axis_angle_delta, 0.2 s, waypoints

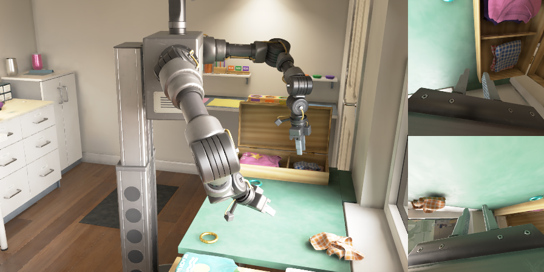R 369 -248 89, 61 46 -64, -66 75 -9, 30. L 547 154 164, 18 14 -97, 47 86 21, 30. Base. Camera 209 -1473 742, -4 95 -31, 100 4 1

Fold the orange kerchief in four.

right position: 0.9 -0.9 0.0; rotation: -0.94 -0.26 0.21 4.7
left position: -1.8 -3.5 0.2; rotation: -0.58 0.01 -0.81 8.5
base: 0.0 0.0 0.0
